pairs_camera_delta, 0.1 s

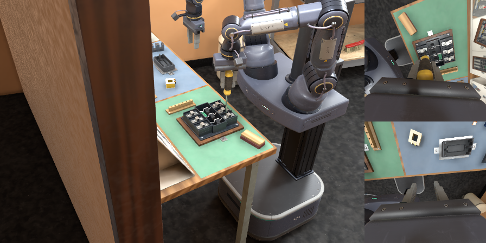R 49 -348 1795, 1 77 64, -48 -56 67, 45. L 168 -138 1483, 1 77 64, -99 9 -9, 29. Base. Camera 1915, 0 -77 -64

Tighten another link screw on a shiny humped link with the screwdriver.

R: position x=+0 y=+0 z=+0 | L: position x=+0 y=+0 z=-1 rotation rx=+0.1 ry=-19.8 rz=-16.1 grip=-29
